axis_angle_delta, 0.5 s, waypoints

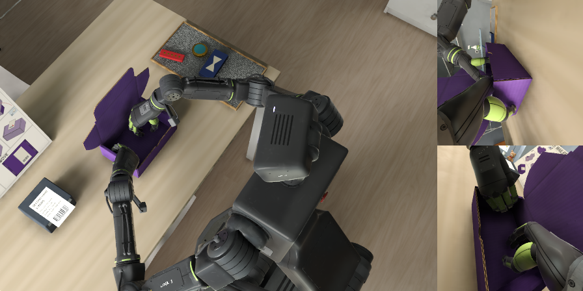R 519 -37 812, -5 0 -100, 65 76 -3, 22, tips 15 28 124, 21 65 125, 4 65 126, -13 65 121, -28 67 109. L 529 107 815, 70 -1 -71, 3 100 2, 5, tips 15 -41 123, 21 -61 124, 4 -61 124, -13 -60 121, -28 -64 109. Base. Camera -39 488 2306, 20 -37 -91, -84 -55 4

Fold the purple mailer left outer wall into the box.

right position: 0.3 0.0 -0.2; rotation: 0.44 0.88 -0.16 0.1; gripper: 2.2; thumb: 0.0 0.0 0.0; index: 0.0 0.0 0.0; middle: 0.0 0.0 0.0; ring: 0.0 -0.1 0.0; little: 0.0 0.0 0.0
left position: 0.3 -0.1 -0.2; gripper: 0.0; thumb: -0.2 -1.3 -0.5; index: 0.0 0.7 -0.2; middle: -0.1 0.3 -0.1; ring: 0.0 0.3 -0.1; little: 0.0 0.0 0.0
base: 0.0 0.0 0.0
